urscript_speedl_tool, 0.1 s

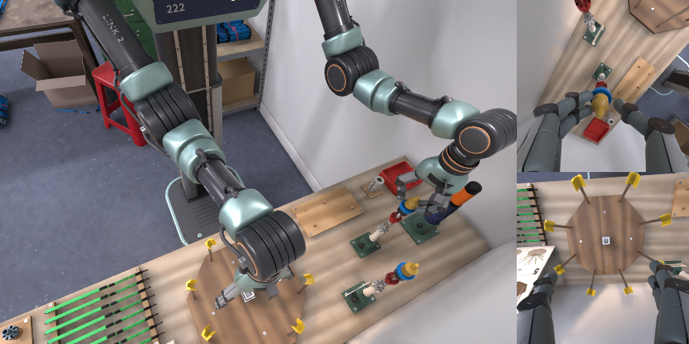R 47 595 134, 0 100 0, 90 0 45, 126, tips 0 -75 146, 12 74 147, -12 74 147. L 411 559 323, 0 100 0, -84 0 54, 29, tips 0 24 146, 12 -22 147, -12 -22 146. Base. Camera 1633, 7 82 56, 100 -9 0

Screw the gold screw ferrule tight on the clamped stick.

speedl(in_tool([0.000, 0.000, 0.000, 0.00, 0.00, 0.00]), a=5) # right
rq_move(0) # right
set_thumb([0.000, 0.000, 0.000]) # right
set_index([0.000, 0.000, 0.000]) # right
set_middle([0.000, 0.000, 0.000]) # right
speedl(in_tool([0.011, -0.005, -0.001, 0.03, 0.01, -1.94]), a=5) # left
rq_move(198) # left
set_thumb([0.000, 0.000, 0.000]) # left
set_index([0.000, 0.000, 0.000]) # left
set_middle([0.000, 0.000, 0.000]) # left
set_base([0.000, 0.000, 0.00])
